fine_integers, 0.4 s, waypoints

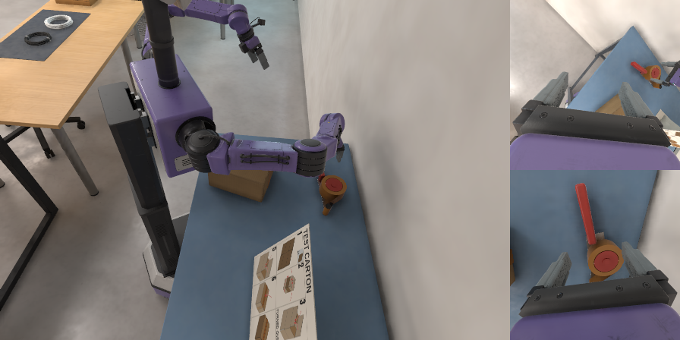R 598 -221 134, 15 -2 -99, 94 -31 14, 94. L 494 227 364, 42 -21 -88, 0 -97 23, 94. Base. Camera -107 -830 1054, 33 56 -76, 89 -45 6
59759,-22096,13441,24595,17787,1623,9400,49440,22722,36376,28488,734,6289,9400,0,0,0

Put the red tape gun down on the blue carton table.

58865,-22094,18841,23797,17171,3568,9400,49392,22739,36326,28545,608,6219,9400,30,1,-5
